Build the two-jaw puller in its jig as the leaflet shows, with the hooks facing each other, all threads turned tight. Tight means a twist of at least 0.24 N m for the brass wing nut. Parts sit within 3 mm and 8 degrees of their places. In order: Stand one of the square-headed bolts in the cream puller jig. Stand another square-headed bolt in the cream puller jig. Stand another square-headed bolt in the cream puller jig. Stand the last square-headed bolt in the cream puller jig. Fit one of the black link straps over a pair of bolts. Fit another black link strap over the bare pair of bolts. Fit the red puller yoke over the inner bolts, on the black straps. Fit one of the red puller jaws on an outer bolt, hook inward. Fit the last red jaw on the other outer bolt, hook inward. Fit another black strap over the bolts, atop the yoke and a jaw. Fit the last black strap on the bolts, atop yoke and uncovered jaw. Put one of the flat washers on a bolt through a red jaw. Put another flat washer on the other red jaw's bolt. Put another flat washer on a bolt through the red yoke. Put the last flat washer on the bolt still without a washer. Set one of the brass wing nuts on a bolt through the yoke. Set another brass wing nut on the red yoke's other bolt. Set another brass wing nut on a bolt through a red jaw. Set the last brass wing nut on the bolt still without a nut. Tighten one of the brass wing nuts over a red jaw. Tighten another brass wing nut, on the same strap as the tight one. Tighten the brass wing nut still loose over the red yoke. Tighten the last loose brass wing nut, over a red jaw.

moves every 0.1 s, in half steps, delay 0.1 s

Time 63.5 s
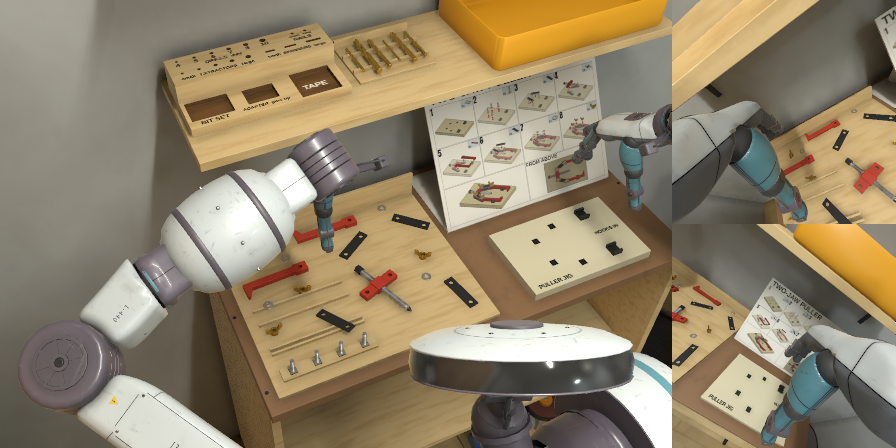C546 R622729504500600501456499590119t521486652i530630654m506630655e710750439 L487734487500600500544500410119t522514652i530370654m506370654e411708393

hold
R497500500 L497500500
R491500503 L493500501 B498498499
R486500505 L487500501 B496497498
R484500507500498500500 L482500501500498500500 B495495497
R479500507 L477498502 B493494497
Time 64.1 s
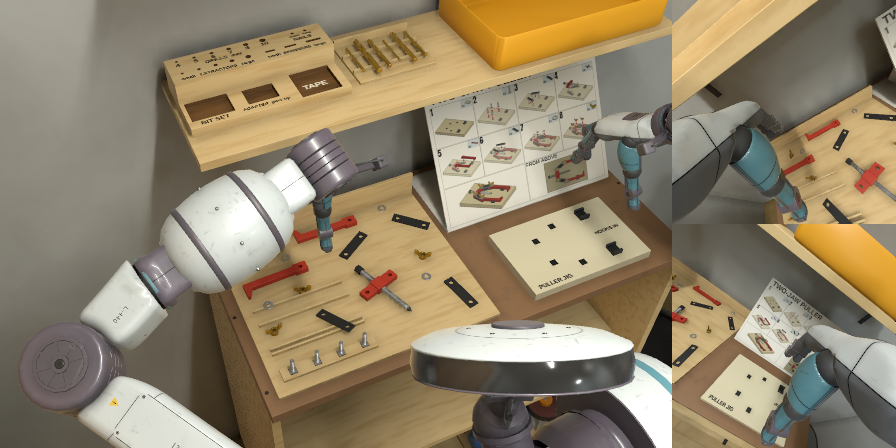C546 R622729504500600501456499590119t521486652i530630654m506630655e713746438 L487734487500600500544500410119t522514652i530370654m506370654e412709392

R472500511 L472500502500498500500 B492493496
R466500514501498501500 L469500502 B491492495
R463500514 L465500504500498500500 B490491495
R462500515501498501500 L462500504 B488490495
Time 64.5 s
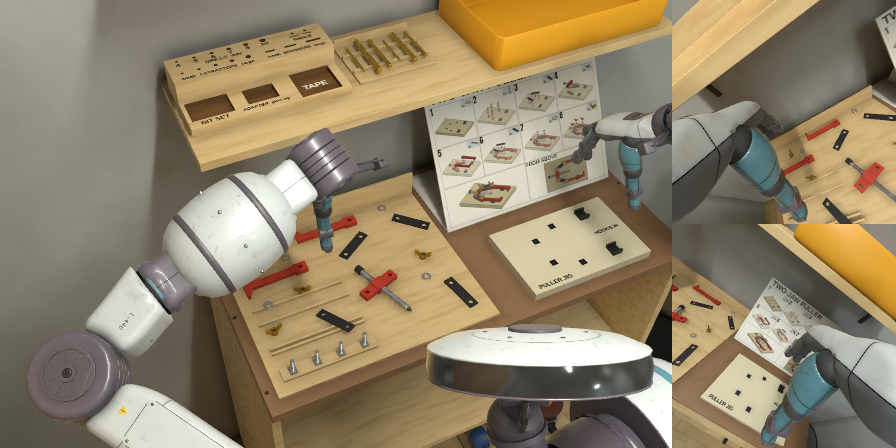C546 R622729504500600501456499590119t521486652i530630654m506630655e719737435 L487734487500600500544500410119t522514652i530370654m506370654e415711389

R460500514 L460500505501498501500 B488490494
R459498512501498501500 L459498504e489498477 B488490494
R459500515 L459500504500498500500 B488490494
R459500515500498500500 L459500504500496500500 B489490495
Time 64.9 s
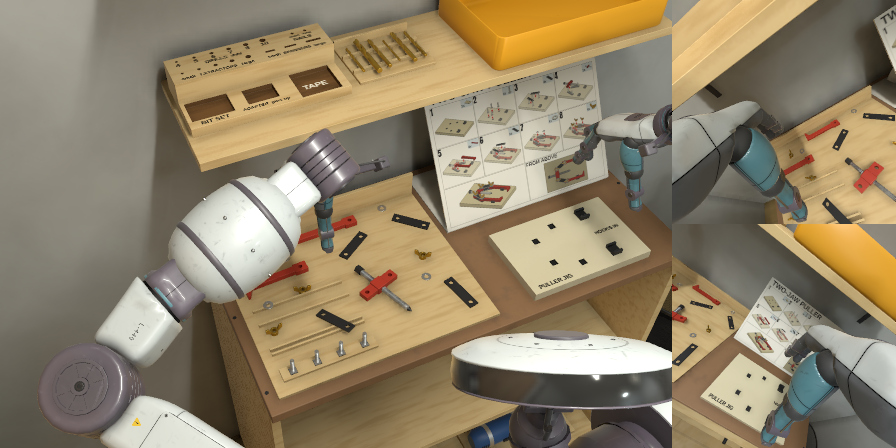C546 R622729503500600501456499590119t521486652i530630654m506630655e726723430 L487734487500600500544500410119t522514652i530370654m506370654e420711384

R462500515500496500500 L463502505 B490491495
R464500515 L466500505500498500500 B490491495
R467500512 L470502504 B491492495
R474500508 L475500502500498500500 B492493496
